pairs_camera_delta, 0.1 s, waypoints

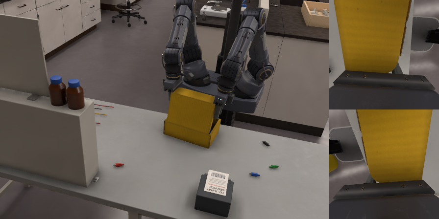R 42 -39 1486, 3 88 48, -43 44 -79, 36. L 239 19 1413, -15 82 55, 43 -44 79, 36. Base. Camera 893, 5 -85 -53

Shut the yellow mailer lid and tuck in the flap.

R: position x=+9 y=+0 z=+18 rotation rx=+1.6 ry=-0.2 rz=+1.0 grip=-1 | L: position x=+5 y=-1 z=+20 rotation rx=+0.2 ry=+0.5 rz=-1.6 grip=-1 | base forward=+0 left=+0 turn_left=+0.0
